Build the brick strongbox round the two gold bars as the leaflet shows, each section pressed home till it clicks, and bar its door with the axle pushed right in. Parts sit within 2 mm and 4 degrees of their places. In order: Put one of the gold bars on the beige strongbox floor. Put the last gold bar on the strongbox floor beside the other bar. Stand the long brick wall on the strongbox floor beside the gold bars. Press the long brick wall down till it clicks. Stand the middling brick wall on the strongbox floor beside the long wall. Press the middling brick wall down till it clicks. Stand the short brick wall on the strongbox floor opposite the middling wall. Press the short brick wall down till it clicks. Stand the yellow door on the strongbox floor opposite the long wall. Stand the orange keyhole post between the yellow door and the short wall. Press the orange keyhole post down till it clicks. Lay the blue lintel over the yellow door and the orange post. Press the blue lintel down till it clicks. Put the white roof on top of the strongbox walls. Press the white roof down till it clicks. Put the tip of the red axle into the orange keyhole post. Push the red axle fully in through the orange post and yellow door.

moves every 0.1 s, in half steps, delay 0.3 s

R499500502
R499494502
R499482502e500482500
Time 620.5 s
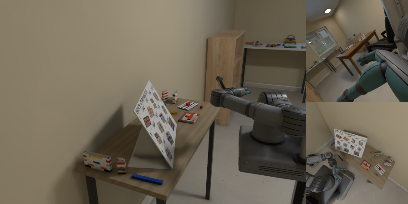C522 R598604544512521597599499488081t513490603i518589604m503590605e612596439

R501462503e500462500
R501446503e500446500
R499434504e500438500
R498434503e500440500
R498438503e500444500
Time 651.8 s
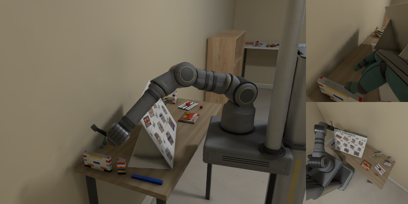C522 R446638476438574527537497593019t513518604i513561605m505536562e524568477

hold
R501500503
hold
hold
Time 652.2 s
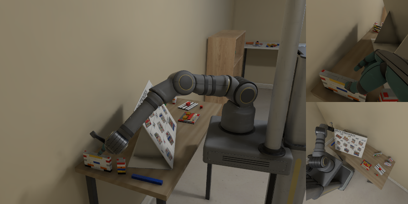C522 R445643475436572528539500592019t513518604i513561605m505536562e523573475

hold
R499498504
hold
hold
R501498503
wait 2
R491510506
R479522510498498499500
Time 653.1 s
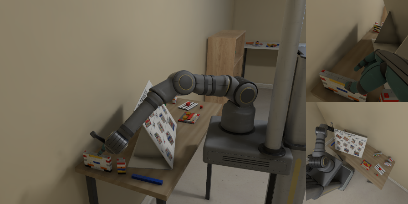C522 R445643475436572527539500592019t513518604i513561605m505536562e523573475

R471532512
R470532513
R475528512
R481522511
hold
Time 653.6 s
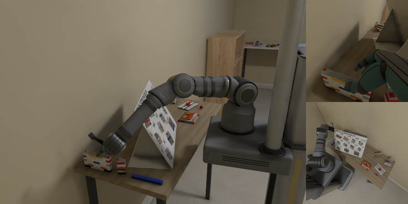C522 R442646476436572527539500592019t513518604i513561605m505536562e523577475

hold
hold
hold
Rm500500501
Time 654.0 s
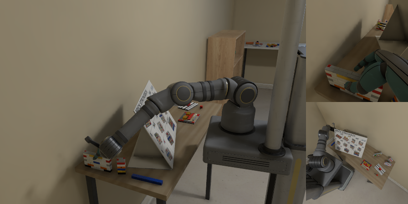C522 R439650478436572527538500592019t513518604i513561605m505536562e522583474

hold
Rt500501500i500499500
R499500502t500505500i500496500
hold
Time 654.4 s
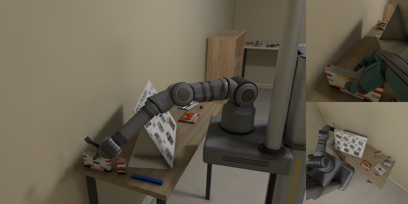C522 R438650478436572526538500592019t513517604i513561605m505536562e522584474

Ri500496500
Rt500504500i500496500
Ri500496500
Rt500504500i500496500
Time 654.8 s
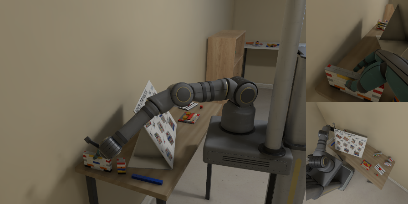C522 R438650478436572526538500592013t513521604i513558605m505536562e522584474

Rt499501500i500495500
Rt499499500i500495500
Ri500495500
Ri501495500
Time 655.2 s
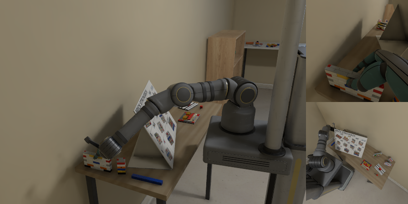C522 R438650478436572526538500592008t513524605i513554605m505536562e522584474

Rt500504499i500497499
Rt501508498i501494497m500500498
Rt501509498i501494497m500500497
R501498503i501494498
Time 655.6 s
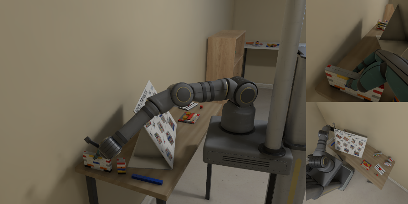C522 R438650478436572526538500592007t513523605i513549606m505536562e522584474

R501480503m500500497
R501452503t500505499i501496499m500500497
R501418503t500504499
R502392501m500500498
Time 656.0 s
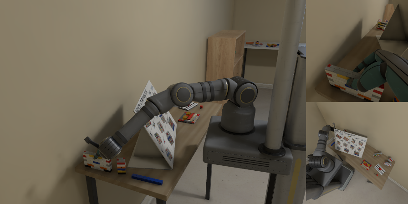C522 R438650478436572526538500592005t513525604i513549605m506536560e522584474

R502368501t501506499i501494498
R502352501t501507499i501493498m500501498
R503346502t501508498i501492497
R505346503t501509497i501491497m500500498
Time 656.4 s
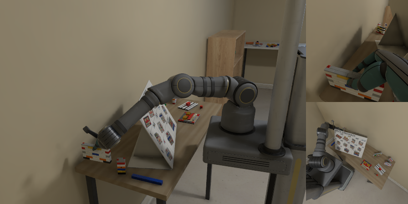C522 R438637478436572526538500592006t513525604i514549605m506536557e522576476

R513350506t501510497i501490497m500500498
R523352513
R537358517m500501498
R549364523t501510497i502490496
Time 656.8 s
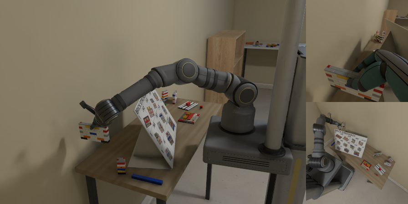C522 R439609478436572526538500592005t513525604i513549605m506537554e527560478

R555380526
R553396525
R542418520
R533438515
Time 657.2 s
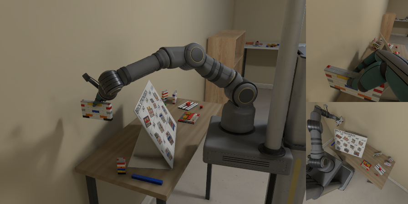C522 R444590480436572526538500592006t512525604i514549605m506538553e532550481

R519460510
R510478507
hold
hold
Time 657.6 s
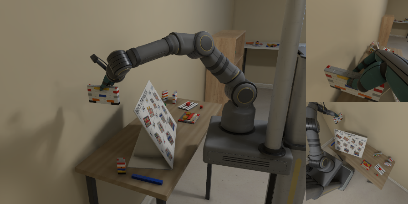C522 R451577483436572526538500592006t512525604i514549605m506538552e540541485

hold
hold
B499497500
B497490500
B494481500
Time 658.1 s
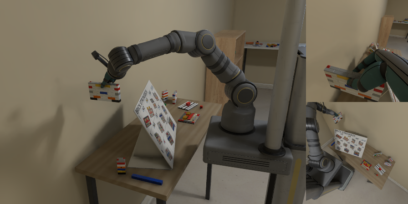C522 R452575483436572526538500592006t512525604i514549605m506538552e541539485

B491473500
B488464500
R503498502 B486457500
B484450500
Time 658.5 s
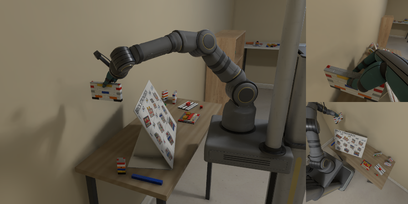C522 R454575487436572527538500592006t512525604i514549605m506538552e544539489

B483445500
Rt502511497i501491497 B481440500
B480437500
B479435500
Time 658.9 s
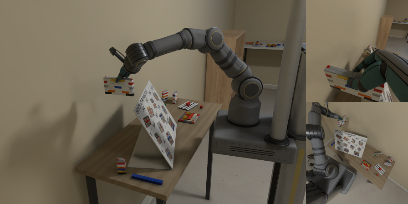C522 R465575502436572527538500592006t512525604i514549605m506538552e555539504

B479434500
B479434500
B479435500
B480438500
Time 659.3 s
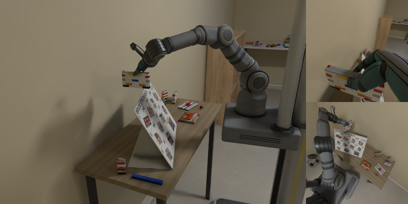C522 R484575529436572526538500592006t513525604i513549605m506538552e576539534

B481442500
B483447500
B485453500
B488460500
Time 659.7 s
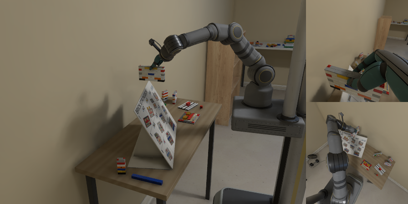C522 R499575550436572526538500592006t513525604i513549605m506538552e588539552

B490468500
B492476500
B495485500
B498493500
